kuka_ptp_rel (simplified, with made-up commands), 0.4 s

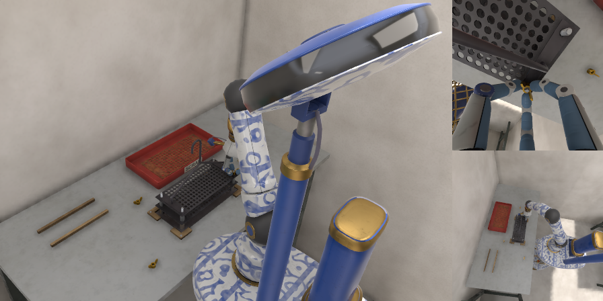R joints 19 30 -27 111 19 44 34, 385 -281 102, 0 -1 -100, 0 -100 1, 15, tips 0 -18 143, 12 6 143, -14 6 143. Torso joints 527. Base. Camera -316 699 1130, 48 -63 -61, -76 -64 7

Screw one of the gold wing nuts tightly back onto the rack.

PTP_REL {A1 -0.50, A2 0.08, A3 -0.71, A4 0.05, A5 0.49, A6 0.13, A7 2.37}
GRIP(26.5)
SET_thumb({thumb_x 0.0, thumb_y -8.7, thumb_z 3.3})
SET_index({index_x 9.6, index_y 6.7, index_z 5.0})
SET_middle({middle_x -4.9, middle_y 3.5, middle_z 5.2})
